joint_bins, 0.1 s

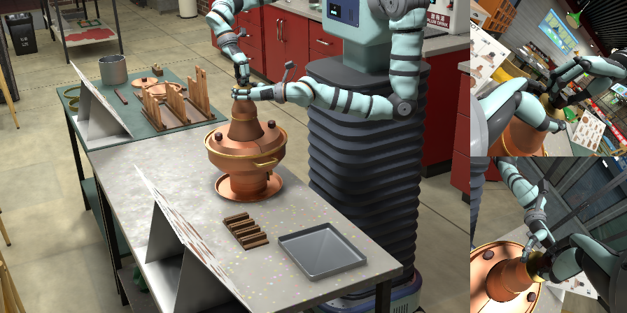R joints 69 39 -65 94 115 -70 -12, 431 0 1125, 0 0 -100, -5 100 0, 18, tips 11 24 104, 18 56 105, 3 54 104. L joints 1 10 -26 111 40 -27 77, 430 1 1103, 25 -97 -4, -96 -25 9, 52, tips 13 -7 105, 18 -71 105, 4 -72 106. Torso joints 427. Base. Camera 1073 1561 1687, -32 -84 -44, -92 39 -7

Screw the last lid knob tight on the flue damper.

131 132 122 139 102 137 169 10 128 128 128 128 128 128 128 128 128 128 128 128 128 128 128 128 117 128 128 128 128 128 128 128 128 128 128 128 128 128
